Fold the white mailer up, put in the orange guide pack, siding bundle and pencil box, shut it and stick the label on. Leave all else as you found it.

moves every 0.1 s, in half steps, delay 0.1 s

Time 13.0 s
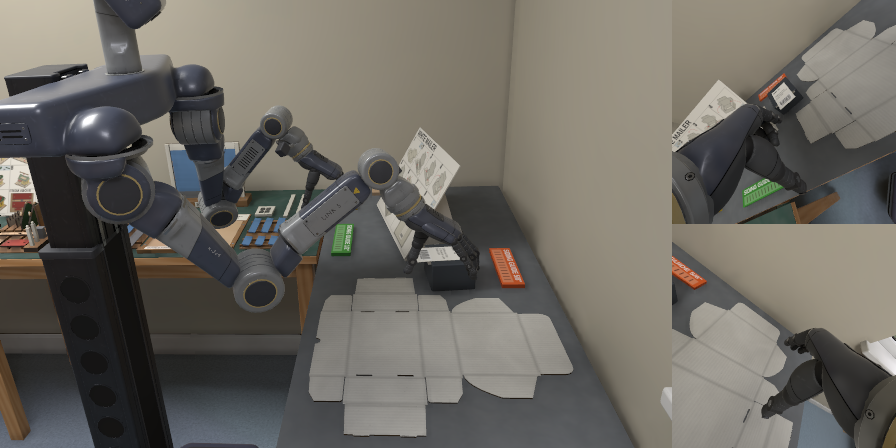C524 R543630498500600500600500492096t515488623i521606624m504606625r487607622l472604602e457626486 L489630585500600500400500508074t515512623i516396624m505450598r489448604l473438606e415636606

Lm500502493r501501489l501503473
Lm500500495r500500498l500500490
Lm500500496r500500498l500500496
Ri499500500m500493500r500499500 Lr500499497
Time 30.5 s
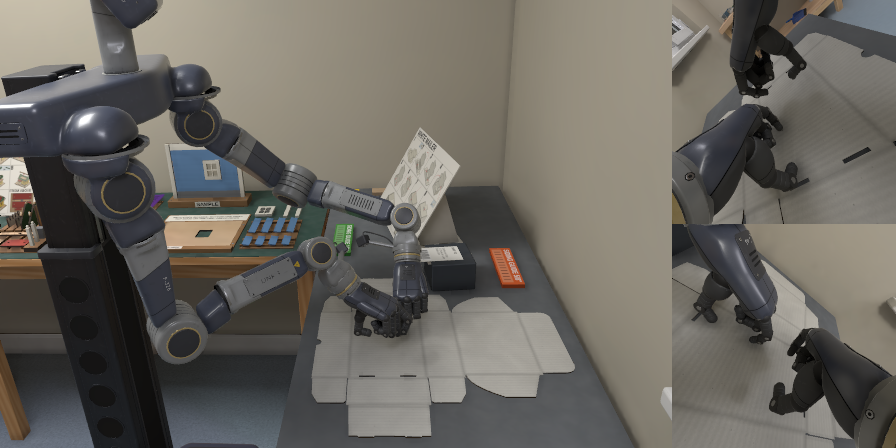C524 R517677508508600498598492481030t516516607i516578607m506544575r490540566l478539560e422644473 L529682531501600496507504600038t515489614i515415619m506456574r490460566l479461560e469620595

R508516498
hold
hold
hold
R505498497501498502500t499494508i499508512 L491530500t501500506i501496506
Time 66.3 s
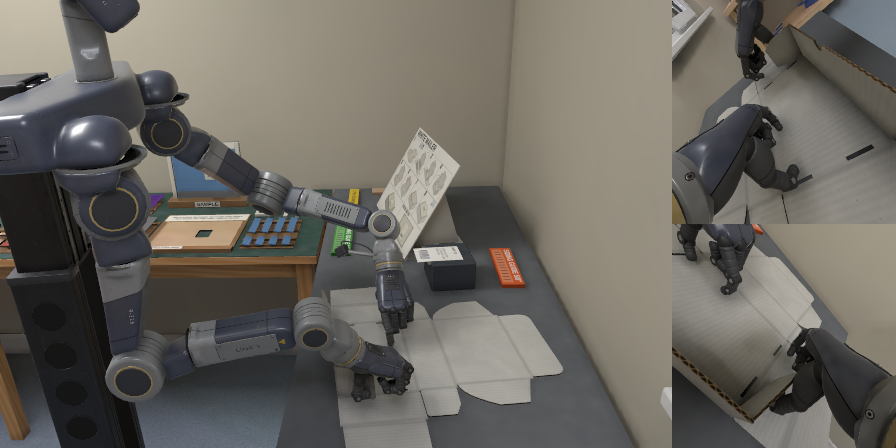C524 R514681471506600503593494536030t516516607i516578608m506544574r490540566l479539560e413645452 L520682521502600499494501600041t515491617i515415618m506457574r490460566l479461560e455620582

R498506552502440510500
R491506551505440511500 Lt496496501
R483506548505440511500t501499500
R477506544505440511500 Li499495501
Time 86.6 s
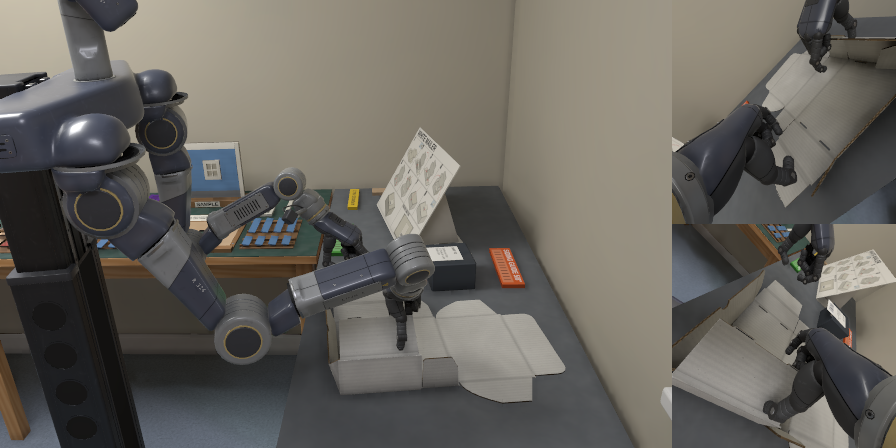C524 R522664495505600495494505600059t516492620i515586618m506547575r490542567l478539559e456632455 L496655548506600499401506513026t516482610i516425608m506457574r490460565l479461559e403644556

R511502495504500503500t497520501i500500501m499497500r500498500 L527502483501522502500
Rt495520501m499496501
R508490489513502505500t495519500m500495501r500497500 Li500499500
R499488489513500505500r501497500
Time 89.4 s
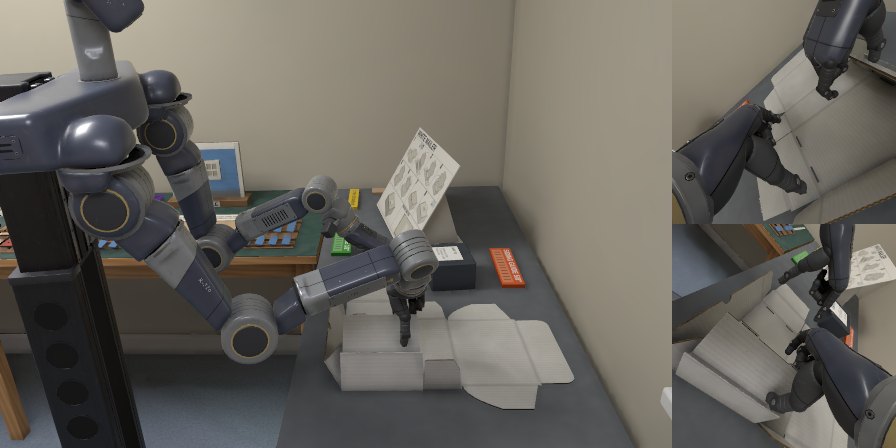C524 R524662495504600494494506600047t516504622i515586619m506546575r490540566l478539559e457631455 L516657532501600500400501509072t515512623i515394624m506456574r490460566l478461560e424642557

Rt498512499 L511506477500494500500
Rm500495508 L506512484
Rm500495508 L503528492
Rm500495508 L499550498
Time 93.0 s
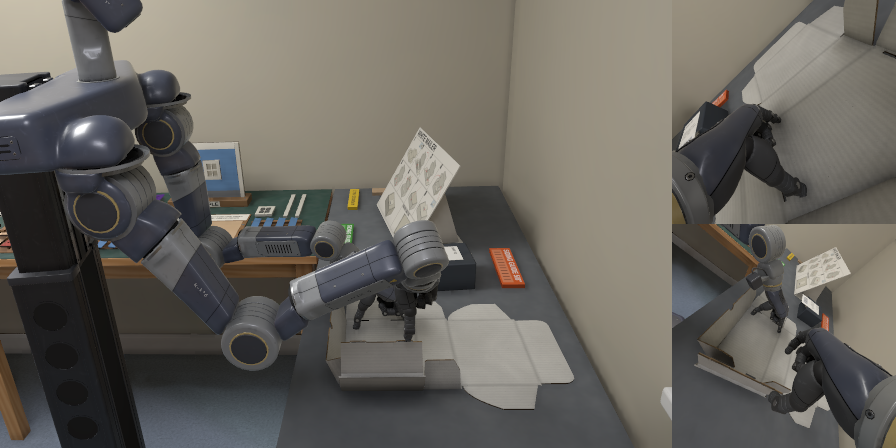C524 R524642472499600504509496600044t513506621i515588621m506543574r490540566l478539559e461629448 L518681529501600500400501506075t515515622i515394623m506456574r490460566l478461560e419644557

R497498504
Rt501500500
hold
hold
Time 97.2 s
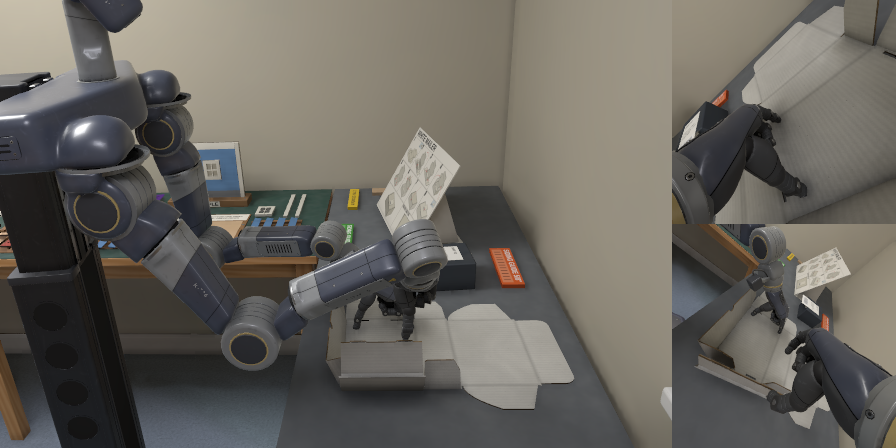C524 R524642472499600504509496600044t515506621i515588621m506543574r490540566l478539559e461629448 L518681529501600500400501506075t515515622i515394623m506456574r490460566l478461560e419643557

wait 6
Li501502501
hold
hold
Li501503500
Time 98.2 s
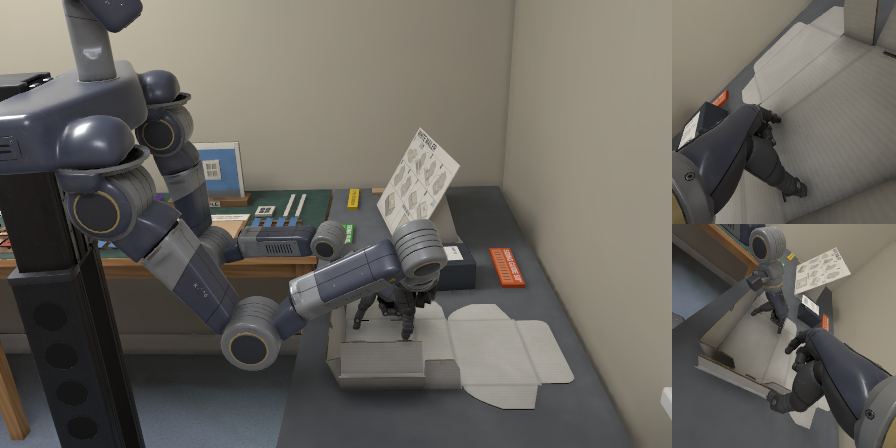C524 R524642472499600504509496600044t515506621i515588621m506543574r490540566l478539559e461629448 L519681529501600500400501506075t515515622i515394624m506456574r490460566l478461560e419643557

hold
hold
Li501504502
Li501506503
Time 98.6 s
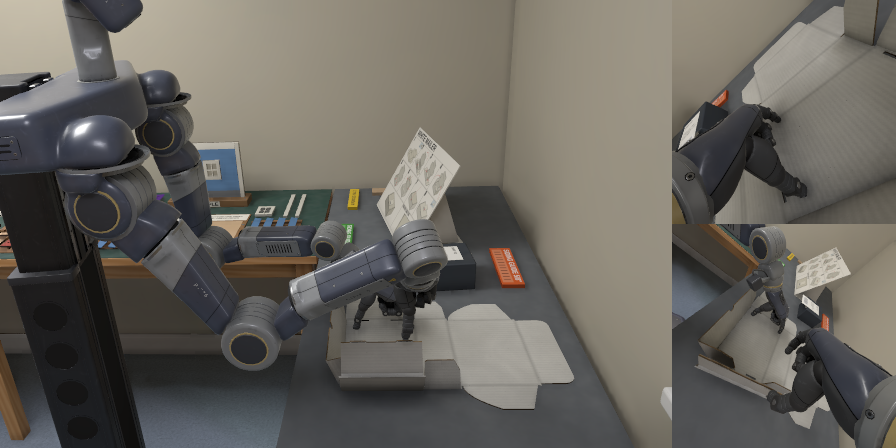C524 R524642472499600504509496600044t515506621i515588621m506543574r490540566l478539559e461629448 L519681529501600500400501506075t515515621i515394623m506456574r490460566l478461560e419643557

Li501509503
Li501510503
hold
Li501510503
Li501511503
Li501512503
hold
Li501512503
Li501513503
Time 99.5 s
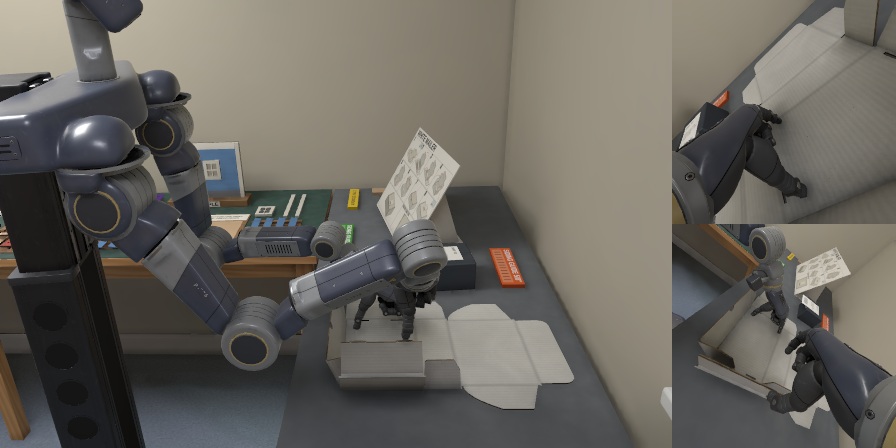C524 R524642472499600504509496600044t515506621i515588621m506543574r490540566l478539559e461629448 L519681529502600500400502506074t515516621i515397624m506456574r490460566l478461560e419644557

hold
hold
hold
Li501512503
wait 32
Li500512503
hold
hold
hold
R498500501t500500499i500499499 L489524501500498500500
R490504494500498500500t500505493i501491486 L481524498500496500500i501512503
R479506483499494498500t501512486i501488487 L472524493500494500500
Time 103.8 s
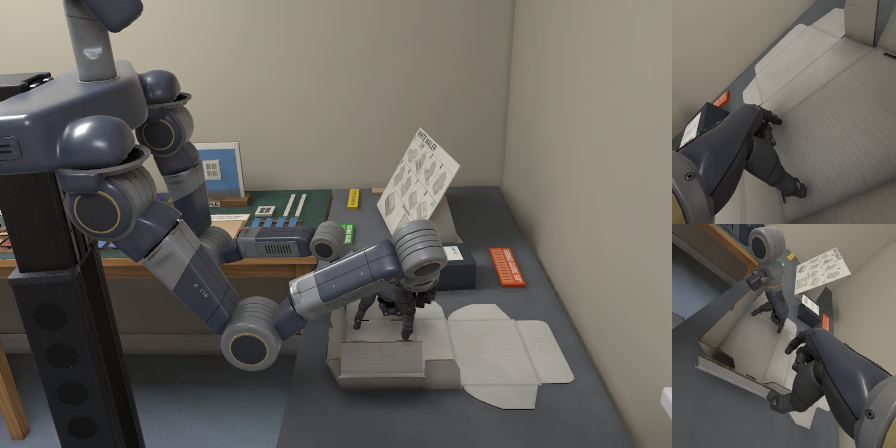C524 R523642472499600504508496600040t515508618i515583617m506543574r490540566l478539559e460629448 L518681529502600500400502505071t513514622i515399625m506456574r490460566l478461560e418644557

R474506477497494499500t501511488i501490491 L464524490501492502500t503494501
R472506478496494500500t501508493i500497498 L456526487501490502500t506497501i501507501
R472508478496494500500t500501498i500497499 L459526488502490499500t508498501i501506501
R472508478497492499500t500500499e482508475 L464526490502492499500t509498501
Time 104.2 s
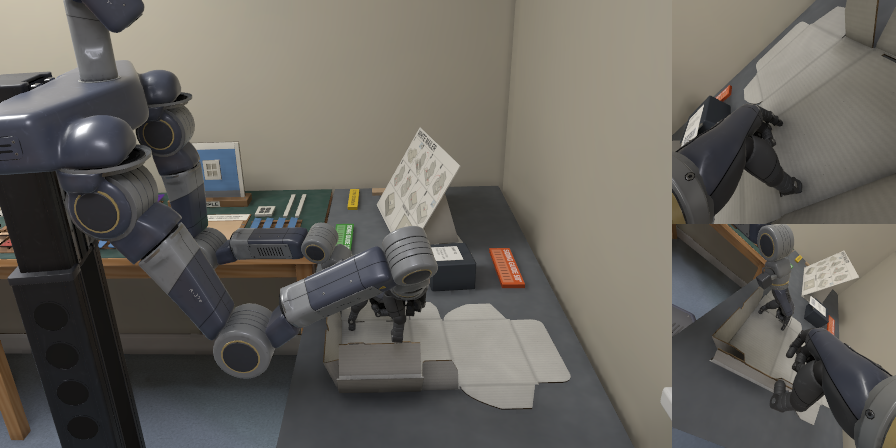C524 R518644467499600502503498600024t516520607i516574608m506543574r490540566l478539559e457632446 L513681527502600500400502499065t510509622i515402626m506456574r490460566l478461560e415644556

R477506480497494499500t500503499i501495498m500500498r500500498l500500499e481506465 L473528495500496500500t511498501i501505501
R481506483497496499500t500501500i500499500m500501500r499500500l500499500e486504471 L483528497t512500501
R489504492t501505499i501495499m500500499r500500499l501500499e493502486
Rt501500500i500502501m500500501r500500501l501500501 Lt512502500i500504501
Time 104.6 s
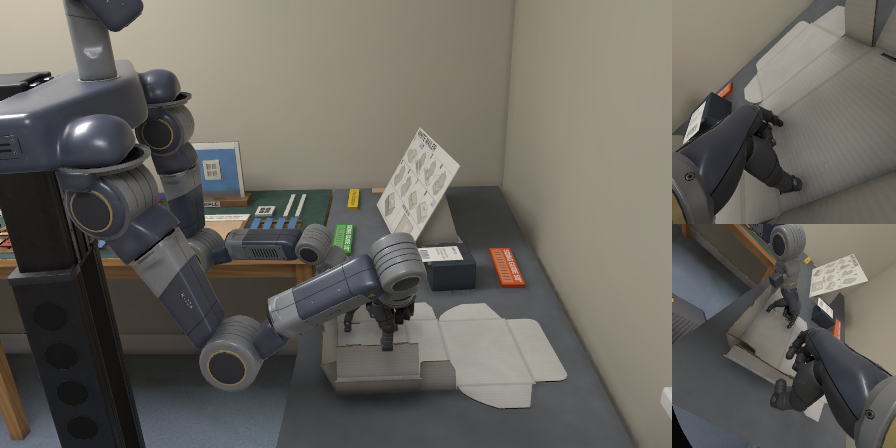C524 R514645463500600500500500600021t516521606i517571607m506544574r490540565l478539559e454633441 L512681526502600500400502498062t510507623i516403626m506456574r490460566l478461560e414644556

hold
hold
Lt510500500
Lt508500500
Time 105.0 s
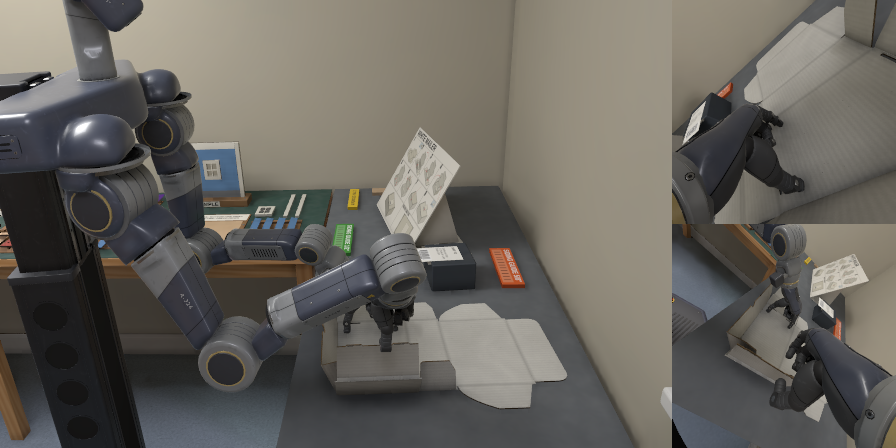C524 R514645463500600500500500600022t517522606i517572607m506544574r490540566l479539560e454633440 L511681526502600500400502498064t515509623i515402626m506456574r490460566l478461560e413644556

R497498499
Li501503500
Lt505499500
R500500500 Lt504499500i501503501
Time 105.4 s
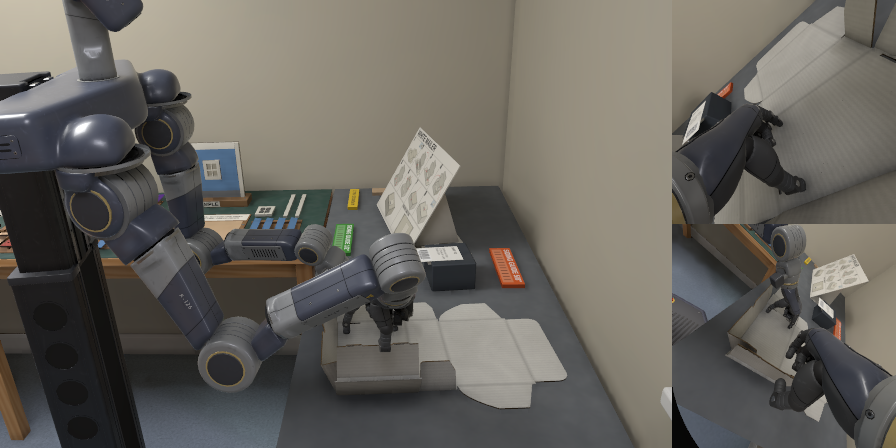C524 R513645463500600500500500600022t517521606i517572607m506544574r490540566l479539560e453633440 L511681526502600500400502497065t515509622i515402625m506456574r490460566l478461560e413644556

Li501504501
Li501505501
Li501505501
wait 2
Li502506502
hold
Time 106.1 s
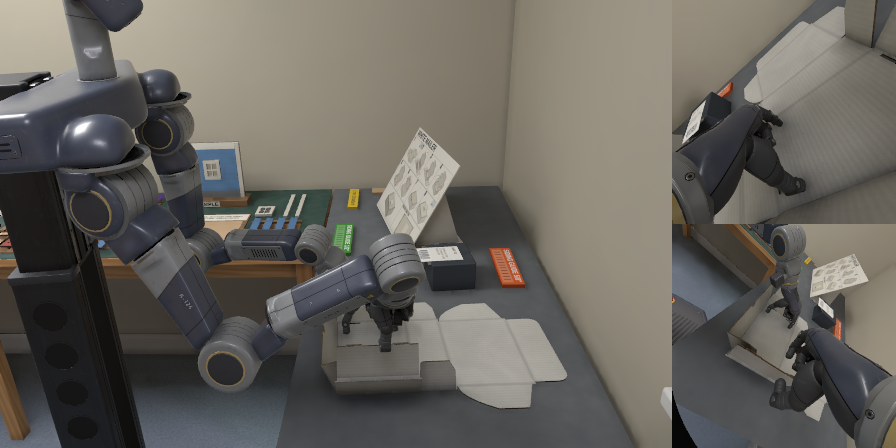C524 R513645463500600500500500600022t517521606i517572607m506544574r490540566l479539560e453633440 L511681526502600500400502497065t515510622i515402626m506456574r490460566l478461560e413644556

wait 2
Li501505501
hold
Li501504501
Li501503501
hold
Li501502500
hold
Li501501500
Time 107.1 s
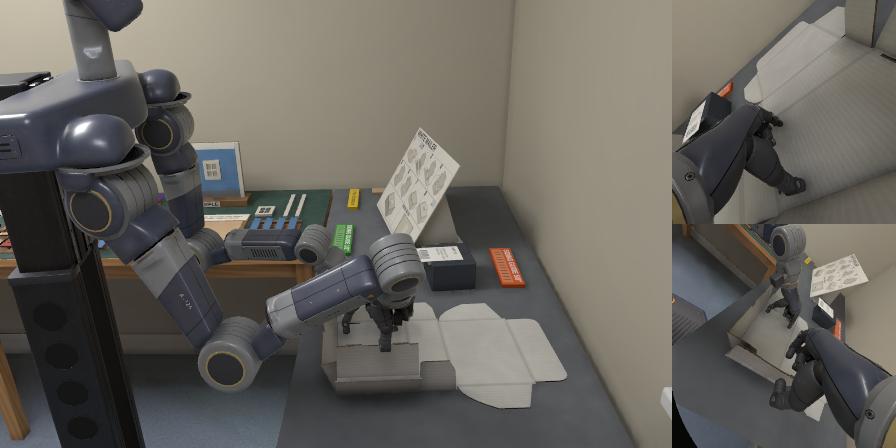C524 R513645463500600500500500600022t517521606i517572607m506544574r490540566l479539560e453633440 L511681526502600500400502497065t515509622i515402626m506456574r490460566l478461560e413644556

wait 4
Li502502501
hold
Li502503501
hold
Li501502500
R500502500t500504500i500496500
R499512503500502500500i500495500 L488532499
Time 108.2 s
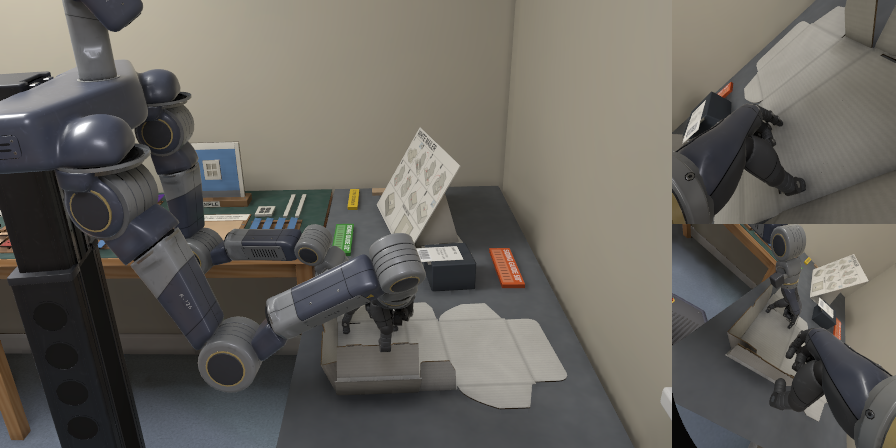C524 R514645463500600500500500600020t517522606i517571607m506544574r490540566l479539560e453633440 L511681526502600500400502497065t515509622i516401625m506456574r490460566l478461560e413644556

R498522505500504500500t500504500i500495500 L488534499
R499526507500504500500 Li501503501
R503524505500504500500t500502500i500498500
R502522504 Li502504501
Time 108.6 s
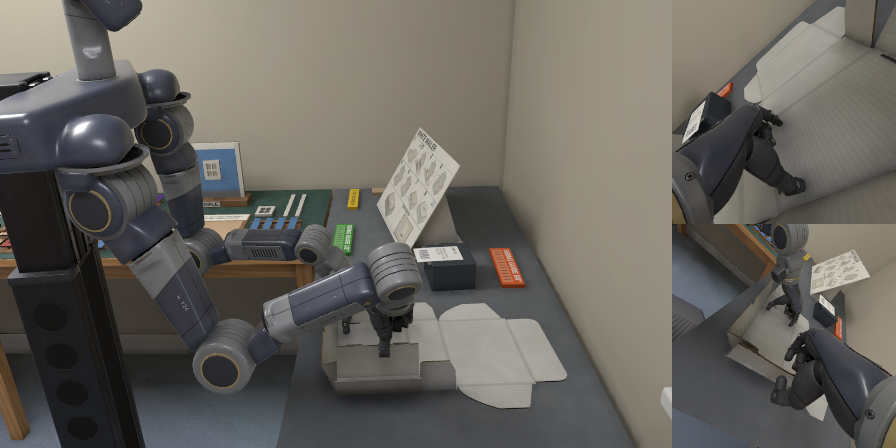C524 R513650464500600500503500600014t517526606i517567608m506544574r490540566l479539560e451635441 L511681526502600500400502497065t515510622i515402625m506456574r490460566l478461560e413644556

R501518502500502500500t500499500i501498499
R499516503t501506498i502491497m500500498r500500498l500500498 L487536500
R499514503t500504500i500496500m500500501r500501500l500499500 Li502505501
R501512502t500503501i500497502m500500501r500500501l500500501
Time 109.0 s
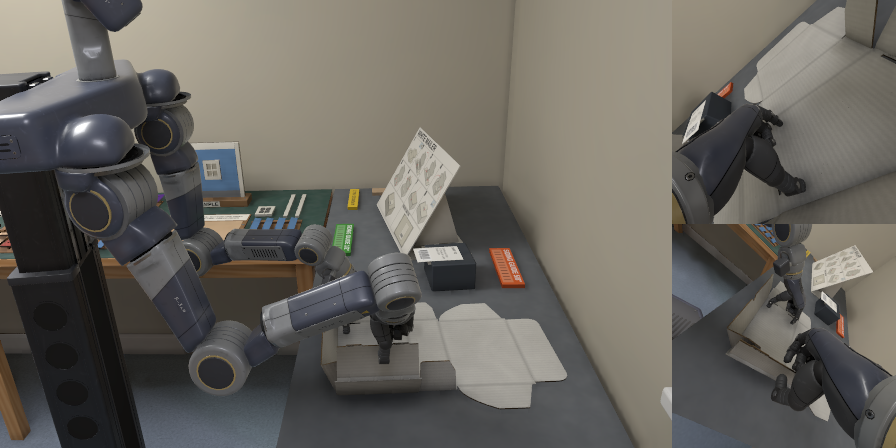C524 R513654464500600500504500600007t518531605i519560606m506544573r490540565l479539559e449636441 L512681526502600500400502497066t515510622i515402625m506456574r490460566l478461560e413644556

R501510502t500502501i500498502r500500501l500500501
R500506500 Li502506502
R500502500t500503500 Lt504498501i502507502
Rt501504498i501494497m500500499r500500499l500500499
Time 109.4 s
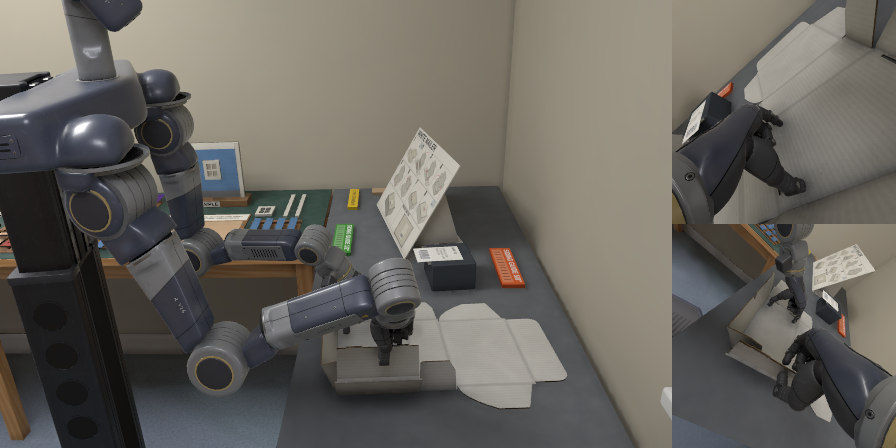C524 R513655464500600500504500600003t518533606i519559608m506544574r490540566l479539560e449636441 L512681526502600500400502497066t515510622i515402626m506456574r490460566l478461560e413644556

Rt501510495i502489494m500500497r500500497l501500497
Rt500501501i500496501m500500501r500500501l501500500
Rt499497502i499499503m500500501r500500501l500500501 Li502506501
Rt500503499i500499501m500499500r500500501l500500501 Li502505501
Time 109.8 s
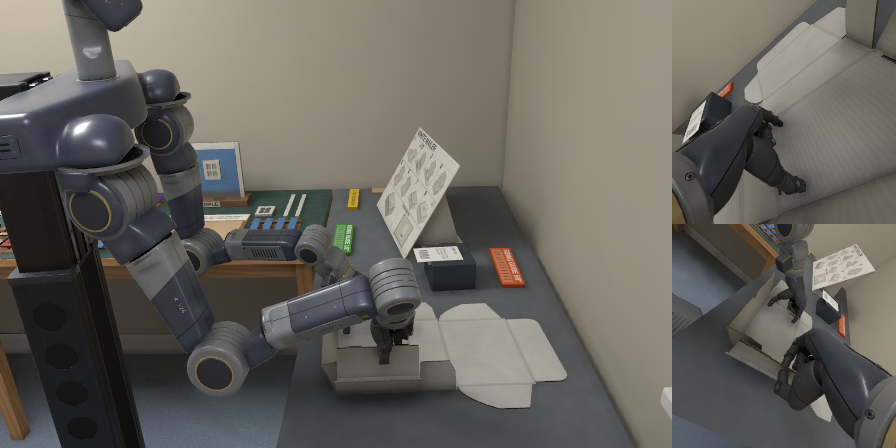C524 R514655464500600500504500600000t518535606i519553608m506544574r490540566l479539559e449636441 L512681526502600500400502497065t515510622i515403626m506456574r490460566l478461560e413644556

Rt501512493i502491493m500500497r500500497l500500498
Rt503521487i504484487m500500497
Rt503520488i504484488m500500497r500500497l501500497
R499502503493500499500t503520488i504483488m500500497r500500497
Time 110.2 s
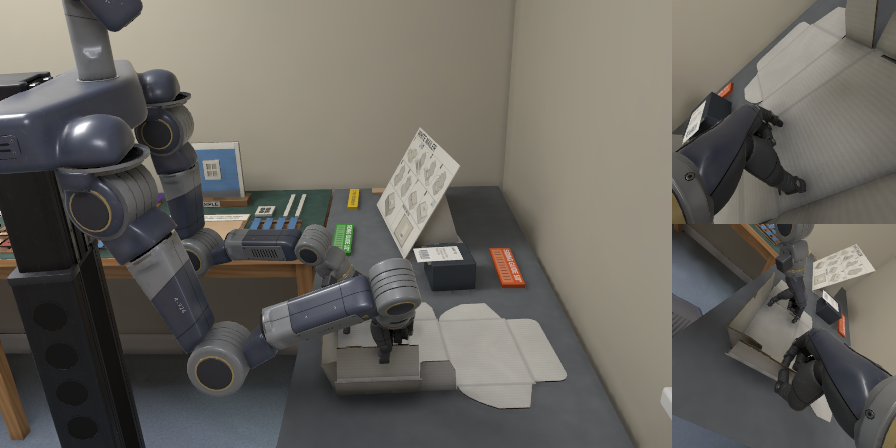C524 R514655465500600500504500600000t518537605i520551606m506544572r490540563l479539557e449636441 L512681526502600500400502497065t515510622i515403626m506456574r490460566l478461560e413644556

R500504504485500501500m500500497r500500497l501501497
R500510504478500500500i504483486m500500497r500500497
R500516504471502500500m500500497r500500497l500500498 Li502506501
R499520503471502500500m500500497r500501497l500500498
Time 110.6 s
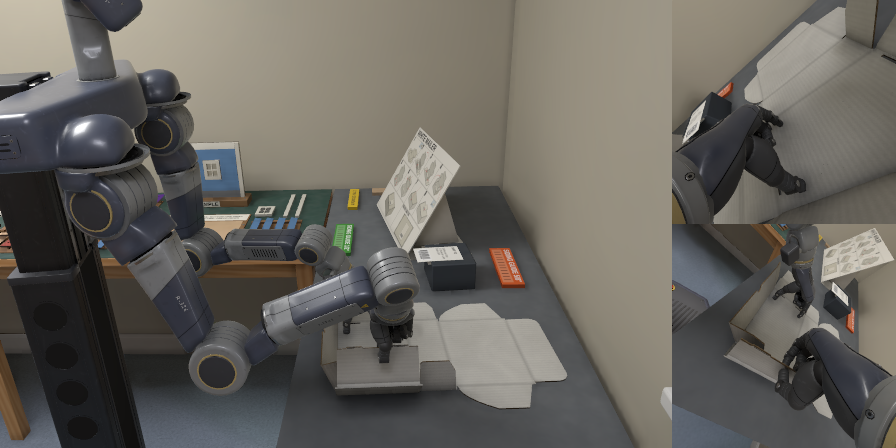C524 R513658465500599484504516599000t518538606i519552607m506544567r490540559l479540554e449636442 L512681526502600500400502497065t515510623i516403626m506456574r490460566l478461560e414644556

R499522498476500500500
R498520496482500500500m500500497l500501498
R498516496487500500500r499501499 Li501506502
R499510498
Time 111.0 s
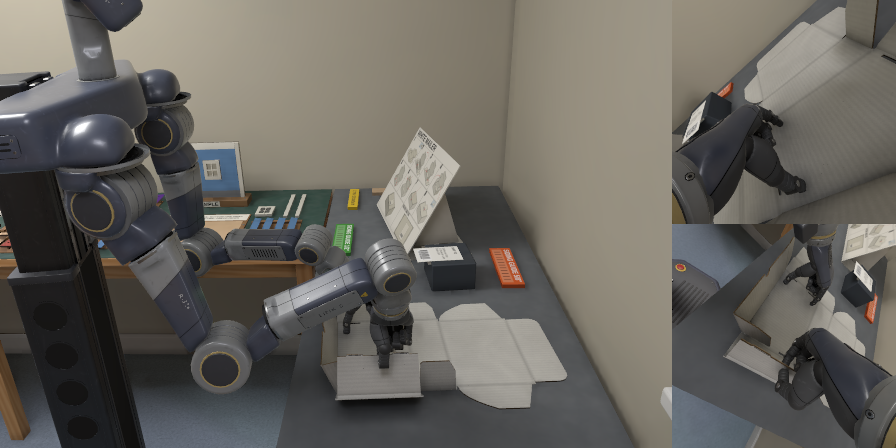C524 R513661464500596471504529596000t518538606i519552607m506545564r490541557l479540552e449636443 L512681526502600500400502497066t515510622i516403626m506456574r490460566l478461560e414644556

hold
Rm500501499r500501499l500501500
Li502505501
Li502504500
Li502503500
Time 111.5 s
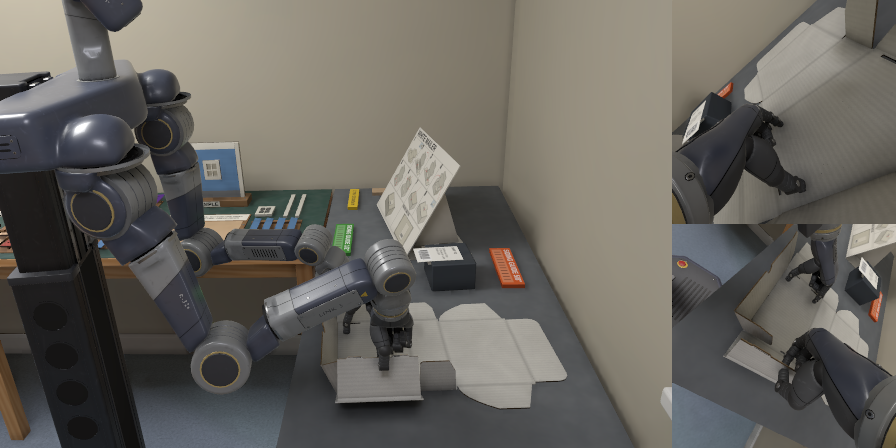C524 R513662464500595470504530595000t518538606i519552607m506545563r490542556l478541551e449636443 L512681526502600500400502497065t515510623i515403626m506456574r490460566l478461560e413644556

Li502502500
hold
Li502504501
hold
Li501505502
Li501506502
hold
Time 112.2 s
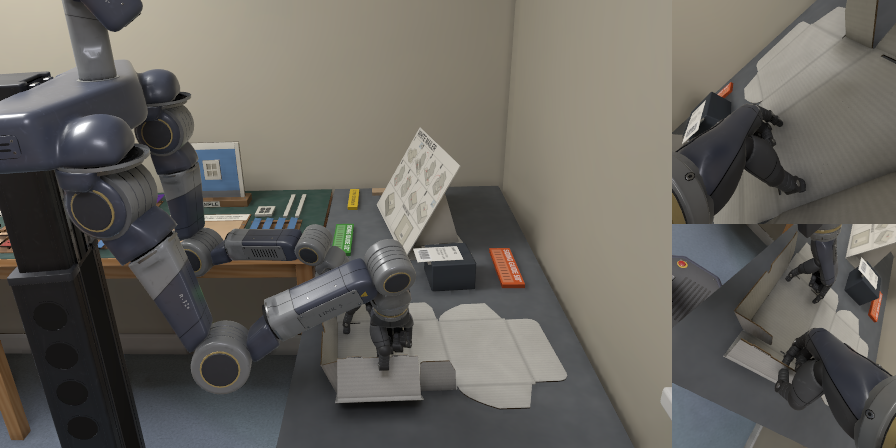C524 R513662464500595470504530595000t518538606i519552607m506545563r490542556l478542551e449636443 L512681526502600500400502497065t515510623i515402626m506456574r490460566l478461560e413644556

hold
hold
hold
Li502505501
Li502504501
hold
hold
Li502503501
hold
hold
L487536500
Li501502500
Li501501500
hold
hold
Lt504499500
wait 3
Li502502501
hold
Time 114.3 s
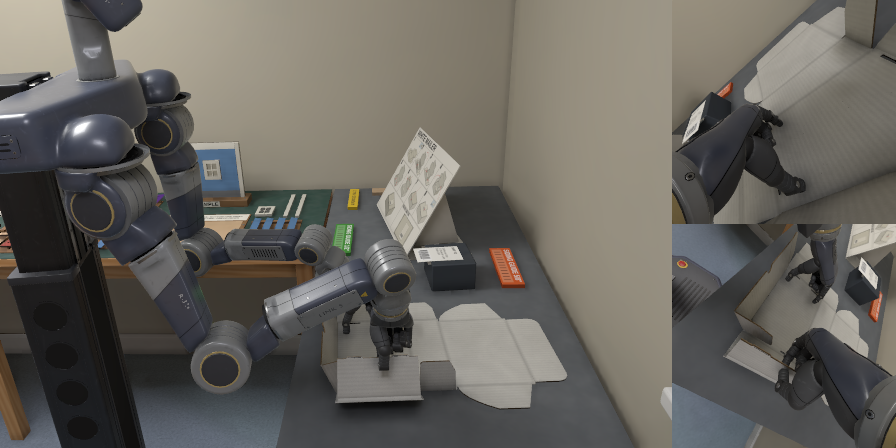C524 R513662464500595470504530595000t518538606i519552607m506545563r490542556l478542551e449636443 L511681526502600500400502497065t515510622i515402626m506456574r490460566l478461560e413644556

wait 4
Li502501500
hold
Li502500500
hold
Rt503519488i504482485r500501499
Li502501500
hold
Li502502501
Li501503501
hold
Li501503501
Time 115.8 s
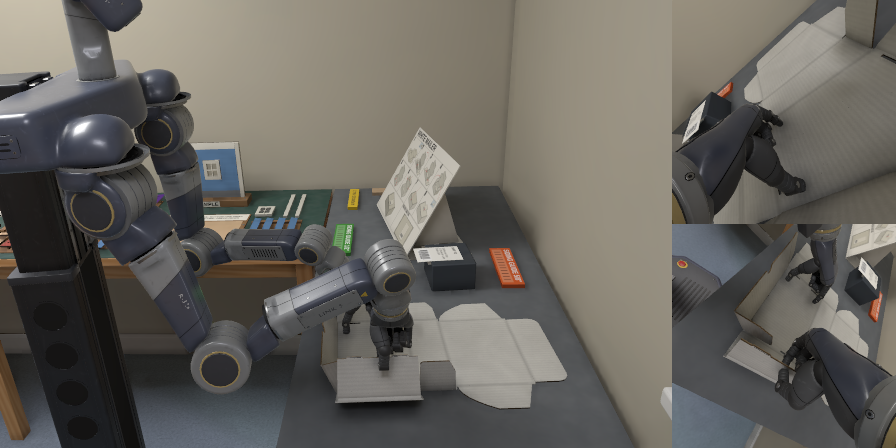C524 R513662464500595470504530595000t518538606i519552607m506545563r490543556l478542551e449636443 L512681526502600500400502497066t515510622i515402625m506456574r490460566l478461560e413644556

Li502504501
hold
hold
hold
hold
Li502505501
Li501505501
hold
hold
Li502506502
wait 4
Li501504501
hold
Li501503500
Li501502500
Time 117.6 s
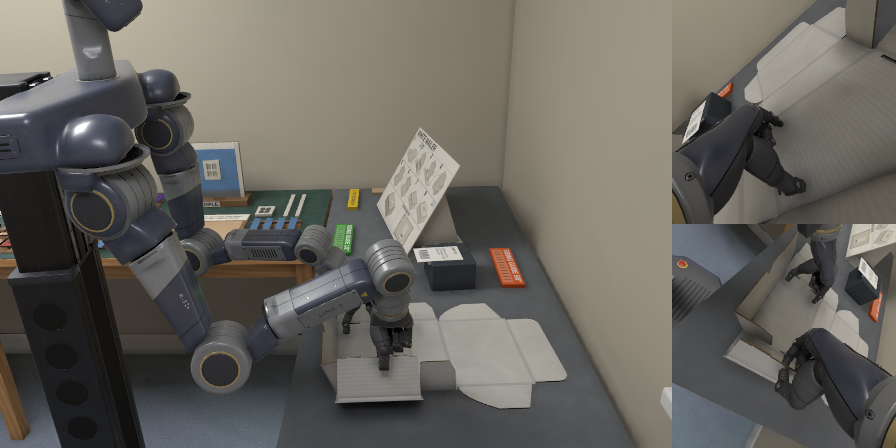C524 R513662464500595470504530595000t518538606i519552607m506545563r490543556l478542551e449636443 L512681526502600500400502497065t515510622i515403626m506456574r490460566l478461560e413644556

R499498498503500501500t501512493i502488491
R500492496509500500500t500502499i500498499
R499488494515500499500t500499500i500501500
R499486494517500499500t500497500i499503500
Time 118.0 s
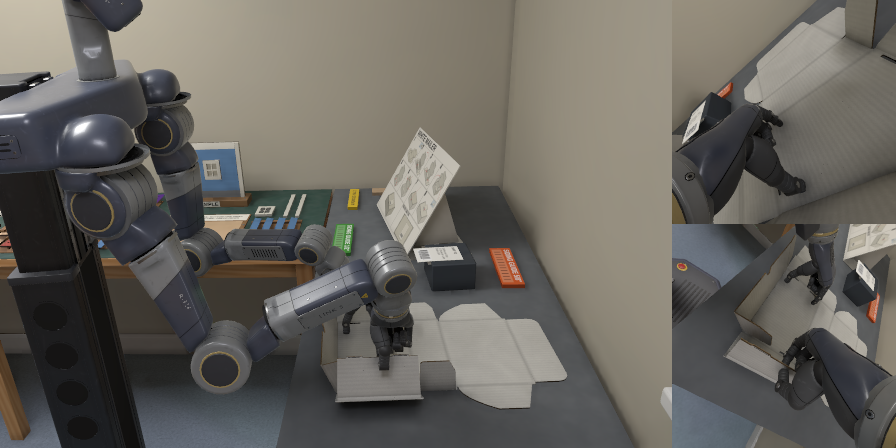C524 R513661463500597474504526597000t517537606i519552608m506545563r490543556l478542551e448636442 L512681526502600500400502497066t515510622i515402626m506456574r490460566l478461560e413644556

R499488494518500500500t500499500i500501500 Li502503501
R499492494516500501500t500498500i500501500
R501494493513500500500t500492501i499510500m500499503r500498502l500499501
R502492495511500499500t500492501i499511500m500498507r500499504l501497503 Li502504501
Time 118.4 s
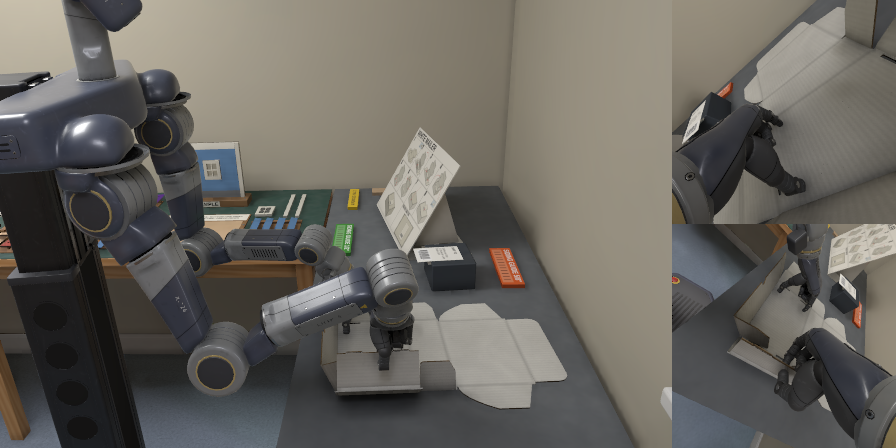C524 R513659462500599487504513599000t517535606i519554608m506545563r490543556l478542551e448636441 L512681526502600500400502497066t515510622i515402626m506456574r490460566l478461560e413644556

R500490496511500499500t500496500i499507500m500498507r500497505l501498505
R499490494511500499500t500493500i499508500m500500506r500499506l500499503
R499486494511500499500t500495500m500500505l500500502
R501476493509500500500i499505500r500501503l500500502
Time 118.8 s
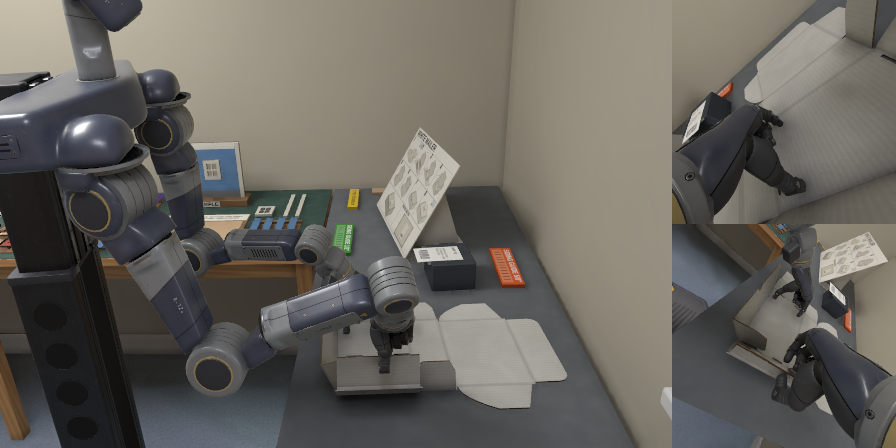C524 R513656461500600495504505600015t517525607i518567608m506544571r490540562l478539556e448636441 L512681526502600500400502497066t515510622i516402626m506456574r490460566l478461560e413644556

R502466495505500502500t499496500i499505500r500500502
R504458498500500500500t499495500i499506500r500500502l501500502
R504454500496500500500
R505456502494500501500r500500501l500500502e523484483 Li501504501
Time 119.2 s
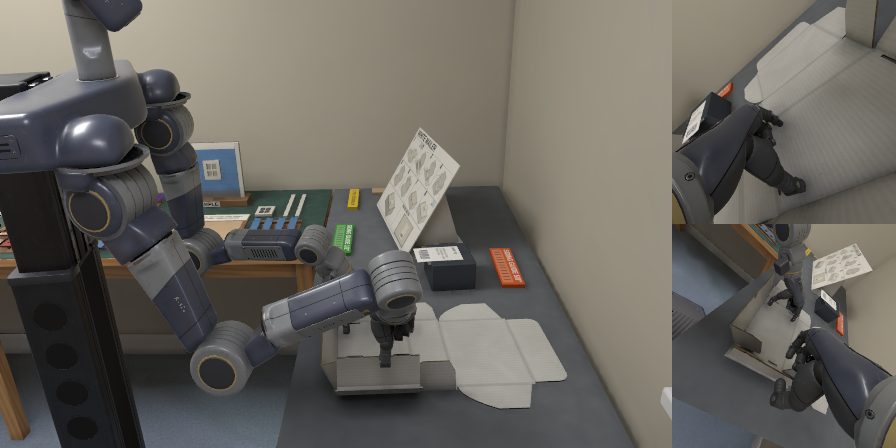C524 R514648460500600498504502600024t517520607i516574608m506543574r490540565l479539558e452633440 L512681526502600500400502497066t515510622i516402626m506456574r490460566l478461560e413644556

R505468502e518486478 Li501505501
R502484499498500501500l500500501e507492488
hold
Li502505501
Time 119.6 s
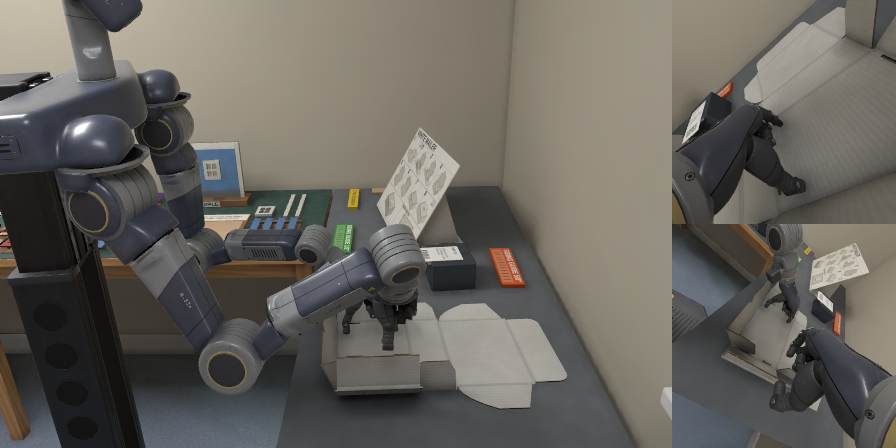C524 R515643460500600495504505600025t516519607i516575608m506543574r490540566l478539560e455631437 L512681526502600500400502497066t515510622i515402626m506456574r490460566l478461560e413644556

hold
hold
hold
Li502506502
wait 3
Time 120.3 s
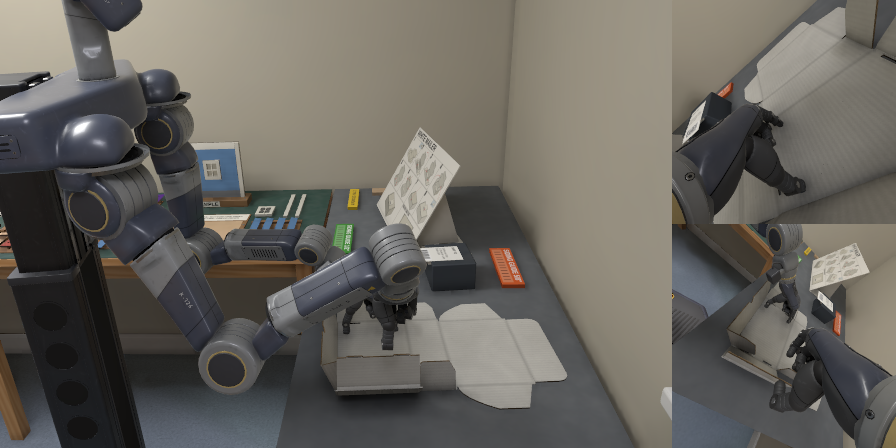C524 R515643460500600495504505600025t516519607i516575608m506543574r490540566l479539560e455631437 L512681526502600500400502497066t515510622i516403626m506456574r490460566l478461560e413644556

Li502505501
Li502504501
Li502503500
hold
Li501502500
Li501503501
hold
Li501504501
hold
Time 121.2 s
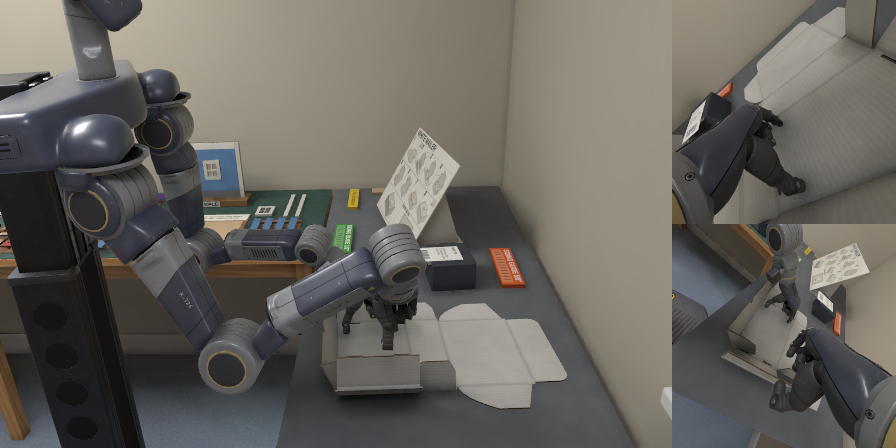C524 R515643460500600495504505600025t516519607i516575608m506543574r490540566l479539560e455631437 L512681526502600500400502497066t515510622i515402625m506456574r490460566l478461560e413644556

hold
Li502505501
hold
hold
hold
Li502506502
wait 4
L477536498i501504501
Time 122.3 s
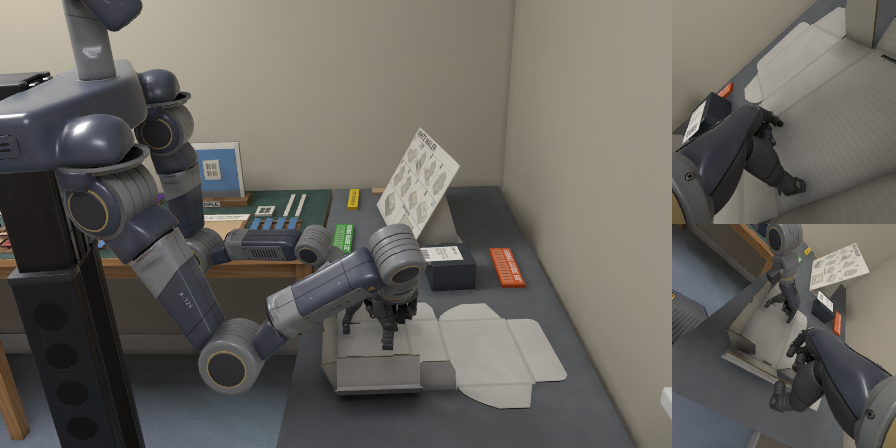C524 R515643460500600495504505600025t516519607i516575608m506543574r490540566l479539560e455631437 L512681526502600500400502497066t515510622i516403626m506456574r490460566l478461560e413644556

L469536495501498502500
L464536495i501503500
L463536493502496499500i501503500
L470536497
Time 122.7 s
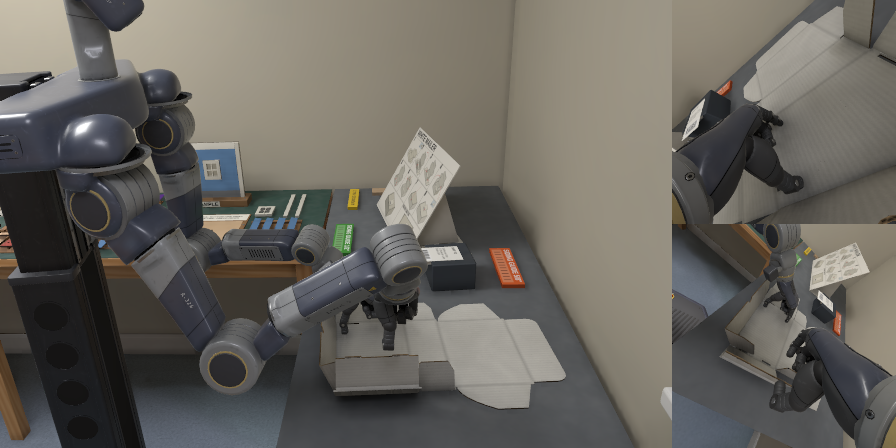C524 R515643460500600495504505600025t516519607i516575608m506543574r490540566l479539560e455631437 L509681525501600499400501496062t513506623i516401625m506456574r490460566l478461560e411644556

Li500504501
L482536500
Li500505501
Li500505501
hold
Li499505501
Li499506501
hold
hold
hold
Li500506501
Li500507501
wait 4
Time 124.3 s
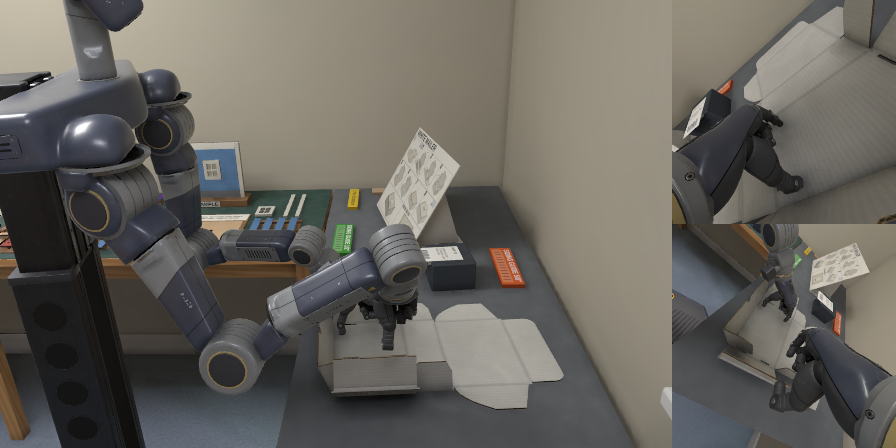C524 R515643460500600495504505600025t516519607i516575608m506543574r490540566l479539560e455631437 L508681524501600499400501496061t513505623i515403626m506456574r490460566l478461560e411644557

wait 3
Li499506501
hold
R500500504t499496500i499503500
R503500525502500499500t499493506i499507507e502500495
R506500555504500500500i499507507e504498498 L482534500
R509498584506500499500t499496504 L485518501
R512502605508498498500t500497503i500503503 L489494501t504496503i500508502
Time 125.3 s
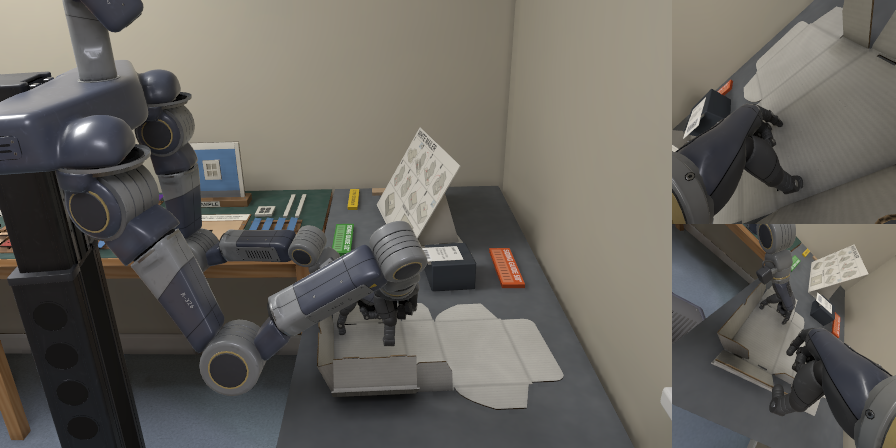C524 R515643466500600497504503600035t516513612i515582614m506543574r490540566l479539560e455631437 L508681524501600500400501496061t513505623i515403625m506456574r490460566l478461560e411644557

R514528604506496499500t500496505i500502504 L496458506t501488500i500514497
R515558588504496500500 L503422512500498496500t498484492i500509493
R512584563504496500500 L493402523500496496500t498489490i500506487
R510600540502496499500 L473400531500492496500t500489485i501506485
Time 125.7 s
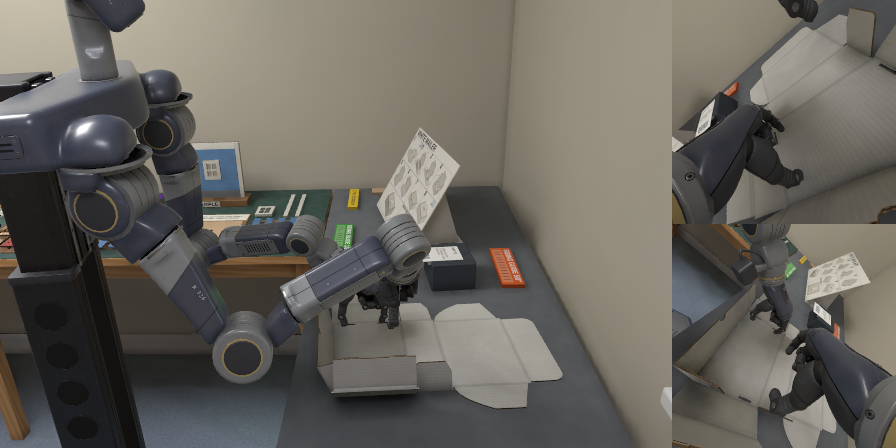C524 R519649488499600501501499600041t515508617i515585618m506543574r490540566l479539560e457631443 L508672526502600500400502495043t516494622i515416623m506456574r490460566l478461560e412644556

R505600520 L437438530502486495500t501488497i502510496m500500499r500500499l500500499
R501592506 L406484525502482495500t500499498i500500498m500500501r500500501l501500500
R497584499 L408504517500484496500t500498498i500502499m500500501r499500500
R497574499 L433506512501488497500t500489494i501511494m500500498r500499498l500500498
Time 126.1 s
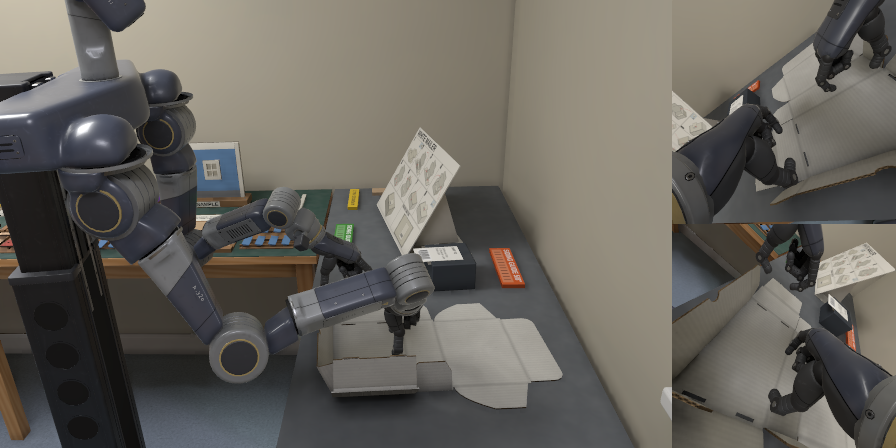C524 R521672494499600502500498600041t515508617i515585618m506543574r490540566l479539560e452634446 L493659532507600501402507484029t516484612i516422612m506457574r490460566l479461559e397644558

R497558499 L465506506502492499500t500502497i500499497m500500499r500499500l499500500
R500540500 L487504502t500498497i500502497r501500500l500500499
R500528500 Lt500506499i499493500m500500501r500501501l501500501
R496536500 Lm500500501
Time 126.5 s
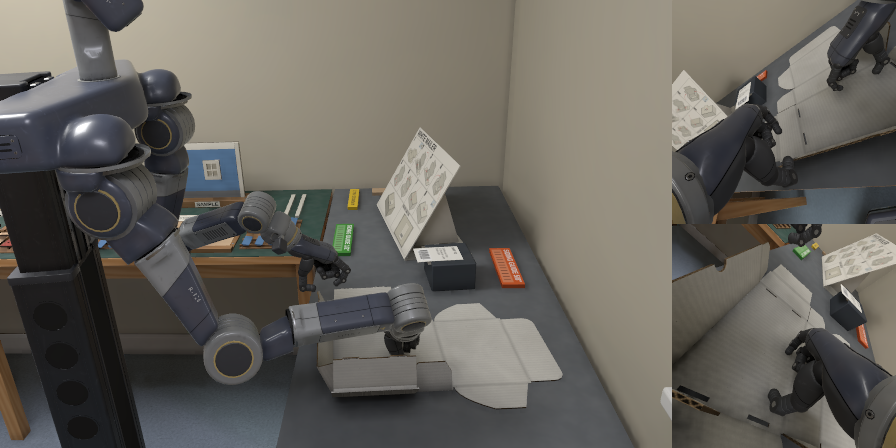C524 R521682494500600501500499600041t517508617i515585618m506543574r490540566l479539560e452634446 L486659533508600502403508479024t516480607i516426607m506457573r491459565l478461559e392643558

R496538500t497500501 Ll500500501
R496542500
Rt496500501
Rt496500502i500501501
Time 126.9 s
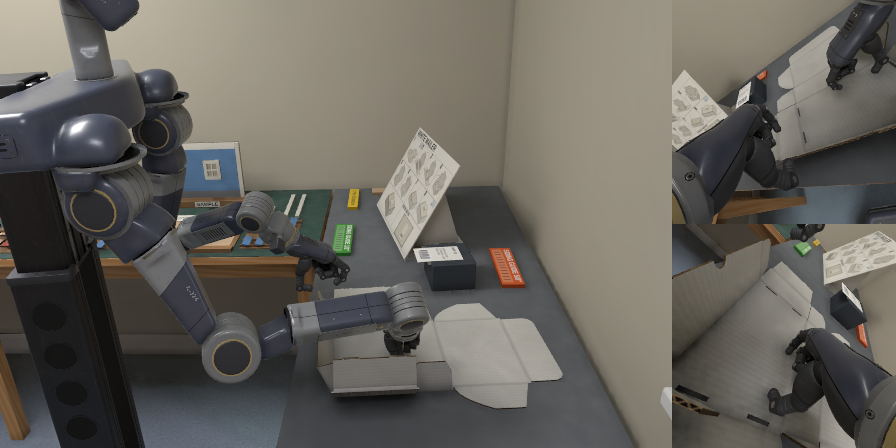C524 R521682494501600500500500600041t517508616i515585618m506543574r490540566l479539560e452634447 L485659533508600502403508479029t516484607i516422608m506457574r490460566l479461560e392643558

Rt495500502
hold
Rt494501502i499501501 L507514501
Ri499502501 L509528500
Rt493501502 L511546499
